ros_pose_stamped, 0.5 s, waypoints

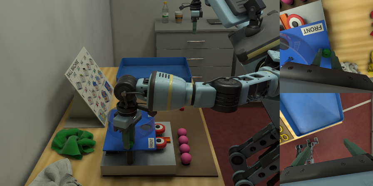R 380 -486 291, 0 0 -100, 0 -100 0, 110. L 600 537 137, 0 0 -100, 31 95 0, 27. Base. Camera 413 1374 728, 15 -89 -42, -99 -16 -3
right_pose: {position: {x: 0.3797, y: -0.4862, z: 0.2905}, orientation: {x: -1.000, y: 0.000, z: 0.002, w: 0.001}}
right_gripper: {position: 0.1100}
left_pose: {position: {x: 0.6002, y: 0.5369, z: 0.1368}, orientation: {x: 0.157, y: 0.988, z: -0.002, w: 0.000}}
left_gripper: {position: 0.0269}
base: {forward: 0.0000, left: 0.0000, turn_left: 0.000}

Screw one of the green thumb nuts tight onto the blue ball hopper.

right_pose: {position: {x: 0.3794, y: -0.4861, z: 0.2904}, orientation: {x: -1.000, y: 0.000, z: 0.000, w: 0.000}}
left_pose: {position: {x: 0.6006, y: 0.5365, z: 0.1374}, orientation: {x: 0.653, y: 0.757, z: 0.002, w: 0.002}}
left_gripper: {position: 0.0181}
base: {forward: 0.0000, left: 0.0005, turn_left: 0.000}
